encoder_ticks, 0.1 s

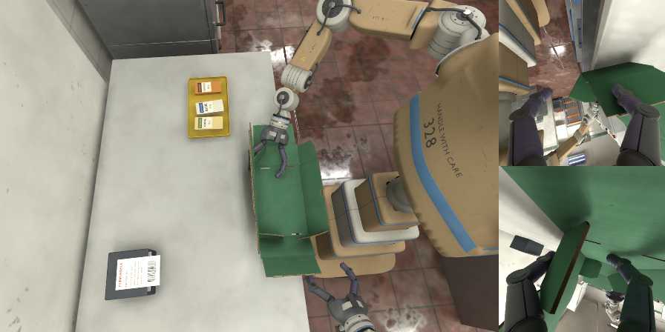R joints 79 39 -122 90 5 9 -36, 474 -102 29, 34 78 -53, -93 22 -28, 78, tips 0 -47 146, 0 48 146. L joints 70 73 -94 115 -31 18 -53, 341 214 76, 15 -78 -61, 98 2 21, 95, tips 0 57 146, 0 -55 147. Torso joints 551. Base. Camera 554 218 867, -4 -38 -93, -100 8 1
2949,2496,656,3074,2109,2148,1640,78,0,-47,146,0,48,146,2846,2874,981,3359,1699,2258,1440,95,0,57,146,0,-55,147,551,0,0,2048

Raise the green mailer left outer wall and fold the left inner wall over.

2937,2490,650,3077,2115,2124,1622,89,0,-45,146,0,61,146,2782,2880,979,3459,1826,2101,1375,97,0,58,145,0,-56,147,550,0,0,2048
